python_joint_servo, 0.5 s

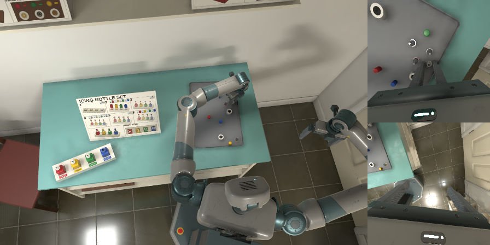R joints 115 58 -86 116 -66 107 -118, 481 -321 319, 0 0 -100, 0 -100 0, 128. L joints 80 17 -83 68 -101 90 -78, 727 92 28, 0 0 -100, 78 -63 0, 27. Torso joints 645. Base. Camera -121 212 1659, 36 8 -93, 27 -96 2
right.servo_j([2.010, 1.015, -1.493, 2.023, -1.154, 1.863, -2.062])
right.gripper.move(0.128)
left.servo_j([1.398, 0.294, -1.442, 1.188, -1.755, 1.577, -1.365])
left.gripper.move(0.027)
torso.move(0.645)
base.move(0.000, 0.000, 0.000)

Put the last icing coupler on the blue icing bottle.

left.servo_j([1.398, 0.295, -1.443, 1.188, -1.755, 1.577, -1.366])
left.gripper.move(0.000)
